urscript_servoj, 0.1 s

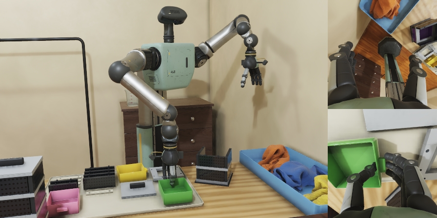R joints 80 60 -121 93 -51 -7 -24, 451 -405 56, 0 0 -100, -83 56 0, 14, tips 0 -17 145, 23 13 146, 0 14 147, -23 14 146. L joints 138 36 -125 114 -71 33 -108, 482 202 445, 0 0 -100, 0 -100 0, 126, tips 0 76 145, 23 -74 147, 0 -74 147, -23 -74 147. Torso joints 842. Base. Camera 1373 -1314 607, -71 68 -17, 69 72 -3
servoj([1.3997, 1.0412, -2.1085, 1.6307, -0.8863, -0.1296, -0.4127]) # right
rq_move(227) # right
set_thumb([0.000, -0.017, 0.145]) # right
set_index([0.023, 0.013, 0.146]) # right
set_middle([0.000, 0.014, 0.147]) # right
set_ring([-0.023, 0.014, 0.146]) # right
servoj([2.4088, 0.6224, -2.1880, 1.9874, -1.2380, 0.5674, -1.8909]) # left
rq_move(0) # left
set_thumb([0.000, 0.076, 0.145]) # left
set_index([0.023, -0.074, 0.147]) # left
set_middle([0.000, -0.074, 0.147]) # left
set_ring([-0.023, -0.074, 0.147]) # left
set_torso([0.842])
set_base([0.000, 0.000, 0.0000])

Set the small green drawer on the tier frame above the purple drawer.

servoj([1.4307, 1.0624, -2.0976, 1.6649, -0.9252, -0.1311, -0.4030]) # right
rq_move(255) # right
set_thumb([0.000, 0.001, 0.136]) # right
set_index([0.023, 0.004, 0.144]) # right
set_middle([0.000, 0.004, 0.143]) # right
set_ring([-0.023, 0.006, 0.143]) # right
set_base([0.000, 0.000, 0.0002])
